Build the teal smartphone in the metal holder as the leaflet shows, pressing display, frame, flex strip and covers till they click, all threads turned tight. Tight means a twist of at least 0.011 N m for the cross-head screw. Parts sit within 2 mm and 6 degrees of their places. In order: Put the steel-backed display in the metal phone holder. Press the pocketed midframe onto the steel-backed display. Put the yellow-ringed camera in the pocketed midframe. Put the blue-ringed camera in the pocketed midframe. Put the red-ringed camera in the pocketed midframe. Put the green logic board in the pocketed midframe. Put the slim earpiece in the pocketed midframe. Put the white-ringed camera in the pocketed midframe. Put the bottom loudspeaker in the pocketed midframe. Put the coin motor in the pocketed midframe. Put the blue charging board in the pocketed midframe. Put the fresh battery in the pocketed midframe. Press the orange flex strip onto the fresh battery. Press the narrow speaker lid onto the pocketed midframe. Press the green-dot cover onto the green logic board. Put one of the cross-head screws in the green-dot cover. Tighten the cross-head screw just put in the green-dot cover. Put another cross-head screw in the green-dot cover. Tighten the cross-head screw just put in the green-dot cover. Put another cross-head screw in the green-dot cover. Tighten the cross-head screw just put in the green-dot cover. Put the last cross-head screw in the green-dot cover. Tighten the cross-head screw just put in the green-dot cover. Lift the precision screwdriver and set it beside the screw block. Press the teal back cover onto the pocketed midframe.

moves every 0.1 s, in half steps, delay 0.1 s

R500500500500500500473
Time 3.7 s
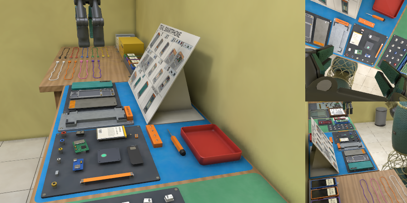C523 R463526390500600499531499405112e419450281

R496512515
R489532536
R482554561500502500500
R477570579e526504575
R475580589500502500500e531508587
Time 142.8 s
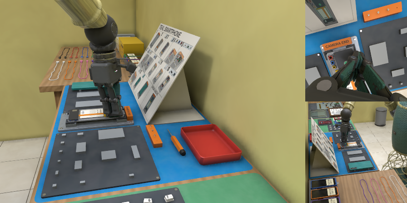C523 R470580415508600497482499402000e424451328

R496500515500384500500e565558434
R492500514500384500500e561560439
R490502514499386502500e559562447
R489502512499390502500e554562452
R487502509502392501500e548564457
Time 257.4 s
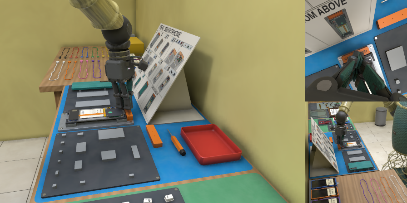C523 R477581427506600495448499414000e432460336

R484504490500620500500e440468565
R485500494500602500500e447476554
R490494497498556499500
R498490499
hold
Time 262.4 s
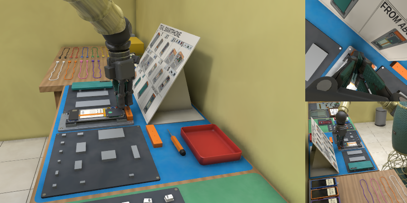C523 R477581431507600504552500415000e448475322

R502506486500616500500e448446550
R498506485498618499500e446448556
R493506486499620498500e443452560
R491506487499622498500e441456561
R488504489500622500500e440462563
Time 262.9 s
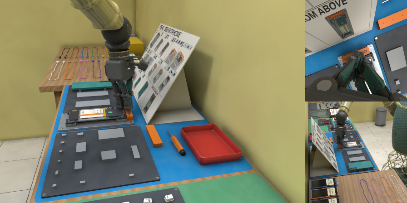C523 R477581427507600495449499414000e434462335

R486504490500622500500e440468563
R485502494498602499500e449476555
R490496497498556499500e469484531
R498490499e487492509
hold
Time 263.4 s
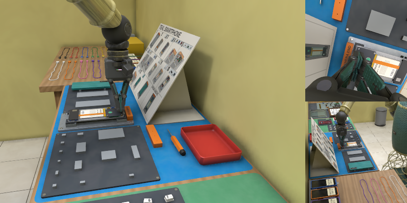C523 R474581425501600491403499477000e421454347

R500496500500502500500
R500500500
hold
hold
hold
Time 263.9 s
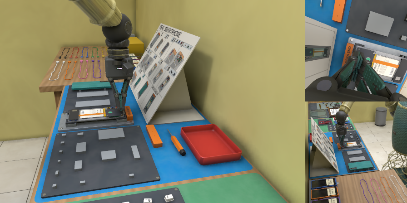C523 R474580425501600491402499479000e420454347

R500500500
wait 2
R506500502500450500500
R513500505500400500500e548524450
R514500508500382500500e559534439
R513502512500382500500e559538441
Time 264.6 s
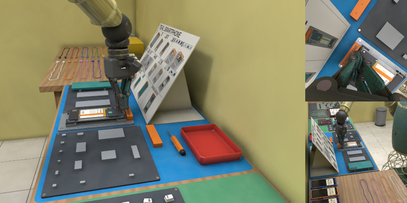C523 R476580426505600492423499436000e425456342

R508500517500382500500e558542445
R504500517502382501500e558546445
R500502516502384501500e555550448
R498502516500388500500e551552453
R494502515500390500500e548554457
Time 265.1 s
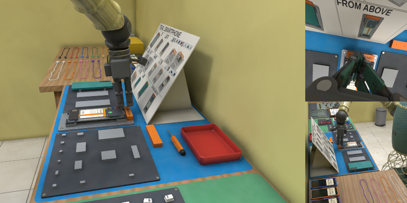C523 R478580430508600501523499403000e441468327

R490500514502392501500e545556460
R489500512502392501500e541556463
R485502509500392500500e539556469
R484502506500392500500e536556472
R485502502502392501500e533556476
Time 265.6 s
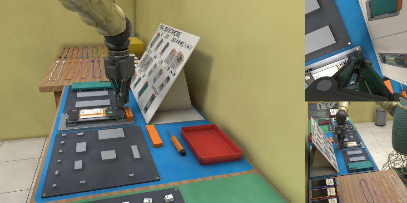C523 R475580433502600507595500470000e453483317

R484500500502392501500e530554481
R485500496500392500500e527552484
R485502494500394500500e523550490
R487502493500396500500e521546491
R490500489500396500500e518542492
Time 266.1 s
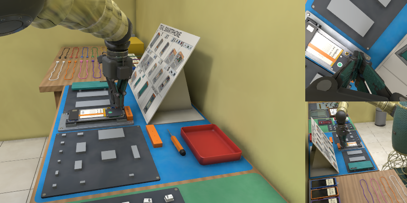C523 R471580432494600506576501565000e461497312

R491500487499396502500e516538496
R493500486499396502500e513536497
R497500487502396501500e511532497
R500500485502398501500e511528499
R501502488500410500500e510526503
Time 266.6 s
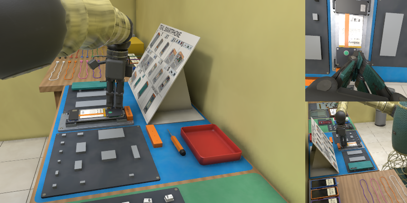C523 R469580429491600499489500599000e465507311

R502510492500448500500
R498514499500496500500
R498510508500550500500
R496510514498588501500e493480504
R498510516498604501500e493480504
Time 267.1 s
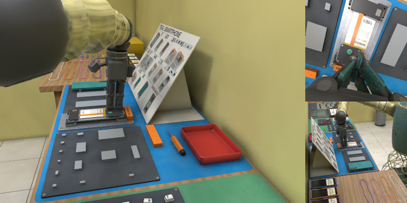C523 R469581428491600498481500598000e466509310

R502510515498606501500e491474504
R505510514499606502500e489470503
R507510512500606500500e486466505
R510510511500606500500e483462508
R510510509499606502500e483462510
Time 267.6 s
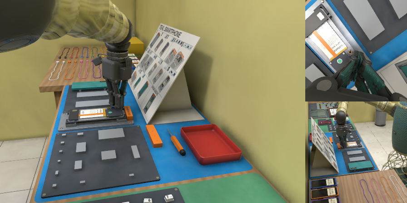C523 R471581432494600506570500571000e462501312

R513510507499606502500e480458513
R514510504500608500500e477454517
R514508502500610500500e474452520
R513508497500610500500e471448524
R514508495500610500500e468446527
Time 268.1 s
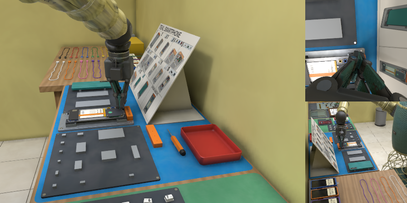C523 R475581433501600508598500480000e456488315

R512508493500610500500e465446532
R511508490500610500500e459446537
R507508489500612500500e456446540
R504508486498614499500e453446546
R502508486498616499500e450446551
